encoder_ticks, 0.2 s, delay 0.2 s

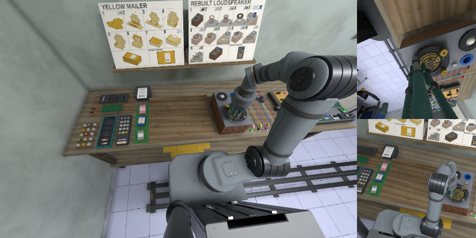R joints 85 -80 16 119 -22 52 -128, 376 -211 1006, 0 -10 -100, 91 42 -4, 23. Torso joints 795. Base. Camera 8 162 1614, 52 -5 -85, -10 -100 0
3014,1138,2227,3402,1801,2643,588,23,795,0,0,2048

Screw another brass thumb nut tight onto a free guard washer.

3007,1160,2247,3384,1818,2663,551,14,795,0,0,2048
